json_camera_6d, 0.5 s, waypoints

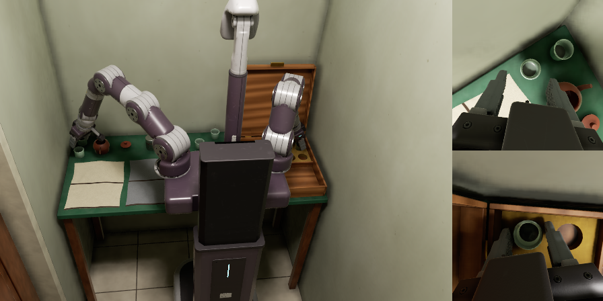R 355 -34 2032, 34 59 73, 38 63 -68, 52. L -651 -44 1864, -44 48 76, 56 -51 65, 63. Base. Camera 1350, 6 -75 -66
{"right": {"position": [0.355, -0.034, 2.032], "rotation": [0.861, -0.508, 0.011, 0.379, 0.628, -0.680], "gripper": 0.052}, "left": {"position": [-0.651, -0.044, 1.864], "rotation": [-0.700, -0.713, 0.047, 0.565, -0.512, 0.647], "gripper": 0.063}, "base": [0.000, 0.000, 0.000]}

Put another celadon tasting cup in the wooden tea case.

{"right": {"position": [0.328, -0.074, 1.990], "rotation": [0.839, -0.541, 0.050, 0.436, 0.615, -0.657], "gripper": 0.052}, "left": {"position": [-0.651, -0.044, 1.864], "rotation": [-0.700, -0.712, 0.048, 0.565, -0.512, 0.647], "gripper": 0.063}, "base": [0.000, 0.000, 0.000]}
